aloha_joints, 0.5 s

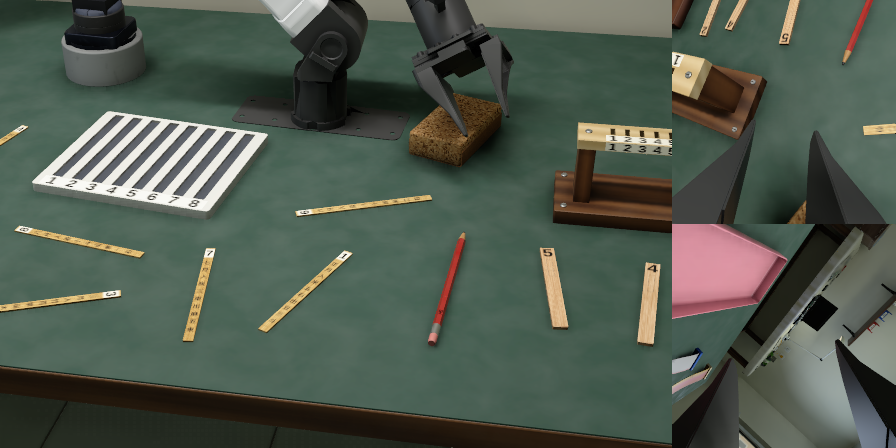R joints -38 -68 157 30 51 23, 269 -308 137, 92 9 -38, 19 76 63, 75. L joints -97 -46 162 31 56 100, 168 501 80, 51 52 -69, 25 -85 -46, 42. Camera 1158 627 591, -81 -23 -54, -26 96 -1
[-1.696, -0.808, 2.830, 0.538, 0.969, 1.741, 0.57, -0.657, -1.181, 2.740, 0.525, 0.888, 0.401, 1.00]

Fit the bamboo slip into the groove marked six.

[-1.553, -0.617, 2.668, 0.698, 1.087, 1.508, 0.35, -0.657, -1.181, 2.740, 0.525, 0.888, 0.401, 1.00]
